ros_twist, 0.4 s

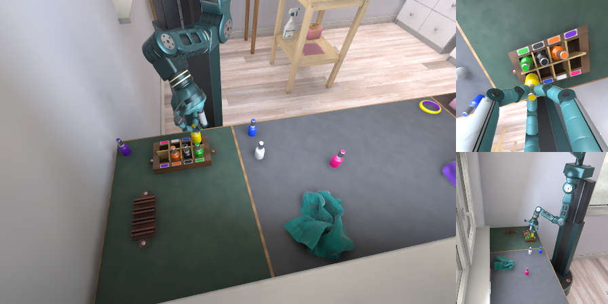R 249 -221 123, 0 0 -100, -97 -25 0, 10, tips 0 -13 151, 11 6 151, -12 7 151. Base. Camera 689 -418 622, -47 36 -80, 61 79 -1

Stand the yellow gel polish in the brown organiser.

twist: {linear: {x: 0.000, y: -0.001, z: -0.065}, angular: {x: 0.00, y: 0.00, z: 0.00}}
gripper: {position: 0.019}
thumb: {thumb_x: 0.000, thumb_y: 0.000, thumb_z: 0.000}
index: {index_x: 0.000, index_y: 0.000, index_z: 0.000}
middle: {middle_x: 0.000, middle_y: 0.000, middle_z: 0.000}
cmd_vel: {linear: {x: 0.000, y: 0.000}, angular: {z: 0.000}}
